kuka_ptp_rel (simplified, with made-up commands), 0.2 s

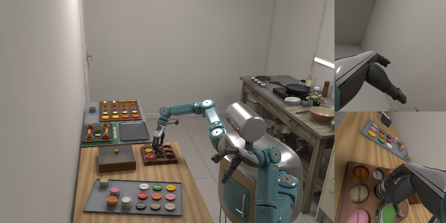R joints 75 118 -83 83 143 -67 -84, 270 -630 68, 0 0 -100, 82 58 0, 43, tips 15 18 124, 24 76 125, 7 76 125. L joints 94 36 -15 144 24 -115 38, 455 260 468, 88 9 -46, -45 -8 -89, 96, tips 15 12 123, 21 -106 124, 4 -106 125. Torso joints 216. Base. Camera 1036 1012 1059, -41 -83 -38, -90 44 3

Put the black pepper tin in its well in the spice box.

R: PTP_REL {A1 0.72, A2 -0.68, A3 -2.45, A4 -0.17, A5 0.38, A6 1.50, A7 -1.32}
R: GRIP(27.8)
